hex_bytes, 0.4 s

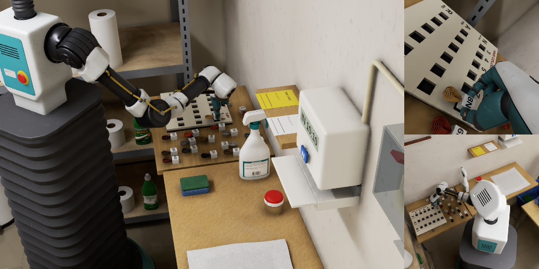R -1 1226 1856, -1 100 4, -15 -4 99, 8, tips 15 30 124, 15 62 125, 7 45 63, -10 42 56, -22 42 51. Base. Camera 2092, -3 58 81, 100 5 0

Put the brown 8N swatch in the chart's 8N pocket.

7F07F58A883B843802FFF800800800800800800800800800800800800800800800800800800
